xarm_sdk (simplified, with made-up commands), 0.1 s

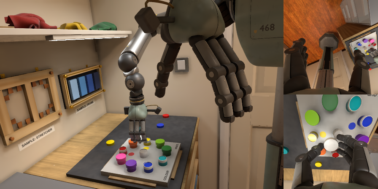R 309 -444 971, 0 1 -100, 76 65 0, 38, tips 0 -28 145, 23 24 146, 0 28 147, -23 24 146. L 486 -24 1264, 0 0 -100, 0 -100 0, 126, tips 0 76 145, 23 -74 147, 0 -74 147, -23 -74 147. Base. Camera 724 175 1357, -56 -79 -27, -80 60 -9
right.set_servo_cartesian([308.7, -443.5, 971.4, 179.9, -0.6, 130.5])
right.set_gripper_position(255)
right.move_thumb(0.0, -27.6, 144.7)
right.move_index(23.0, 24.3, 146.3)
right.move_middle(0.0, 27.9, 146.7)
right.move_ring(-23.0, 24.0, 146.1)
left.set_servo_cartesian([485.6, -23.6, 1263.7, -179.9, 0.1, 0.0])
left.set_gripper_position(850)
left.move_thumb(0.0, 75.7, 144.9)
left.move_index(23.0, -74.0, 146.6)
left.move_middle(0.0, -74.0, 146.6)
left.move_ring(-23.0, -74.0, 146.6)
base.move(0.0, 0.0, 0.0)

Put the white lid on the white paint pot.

right.set_servo_cartesian([320.7, -421.7, 966.8, 180.0, -0.6, 127.0])
right.set_gripper_position(154)
right.move_thumb(0.0, -23.6, 143.7)
right.move_index(23.0, 23.1, 146.3)
right.move_middle(0.0, 24.5, 146.0)
right.move_ring(-23.0, 23.6, 146.1)
left.set_servo_cartesian([485.3, -23.7, 1263.8, -179.9, 0.0, 0.0])
